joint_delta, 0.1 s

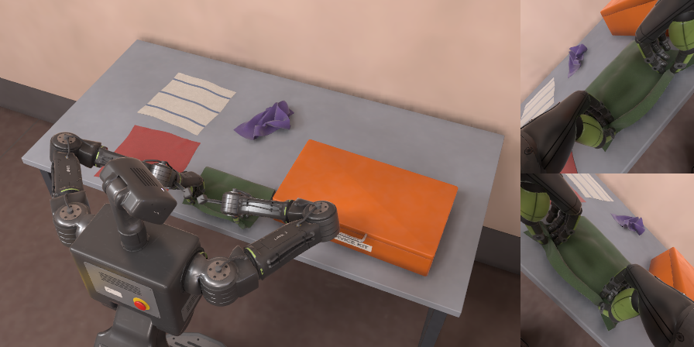R joints 92 34 -110 122 42 -68 91, 433 -63 16, -1 2 -100, 98 21 0, 8, tips 14 32 125, 21 53 126, 4 56 125, -13 56 122, -27 59 109. L joints 86 45 -104 123 42 -61 76, 444 103 15, -1 -4 -100, -95 30 0, 8, tips 15 -34 124, 21 -57 125, 4 -56 125, -12 -56 122, -28 -58 109. Torso joints 340. Base. Camera -629 -660 1562, 61 29 -74, 41 -91 -2

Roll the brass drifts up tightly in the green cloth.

R508496491493504509502492t501507500i500496499m500495500r500494500l500495500 L499498500493501503497492t500495500i500505500m500505500r500505500l500505500 T497
